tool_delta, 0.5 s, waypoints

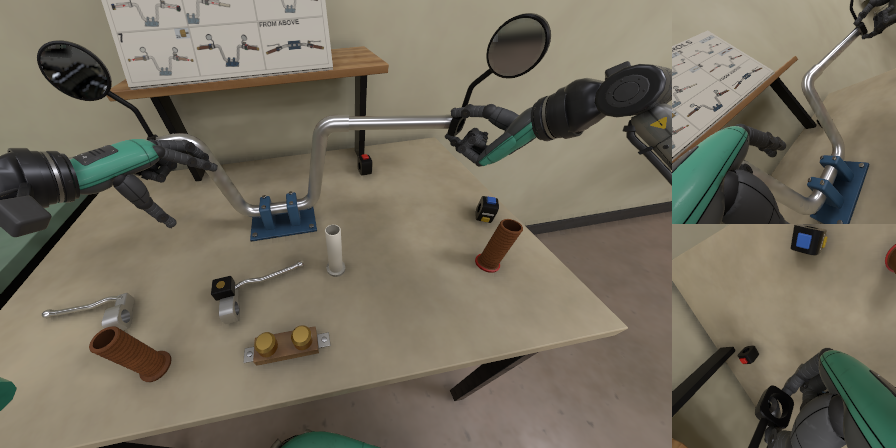R 214 207 455, -67 0 74, 7 100 6, 19, tips 14 23 124, 15 68 125, 6 45 63, -10 43 56, -22 42 51. L -258 240 327, 26 89 38, -49 47 -74, 96, tips 15 10 124, 24 -103 125, 7 -103 125, -10 -40 66, -22 -39 60. Base. Head 14 34. Camera 460, -3 71 71, 100 5 0

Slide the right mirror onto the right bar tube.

R501498501501499499485t502531489i506467487m500500500r500499500l501499501 L500501500500500500500t500500501i500500500m500499500r500500500l500500500 B500500500
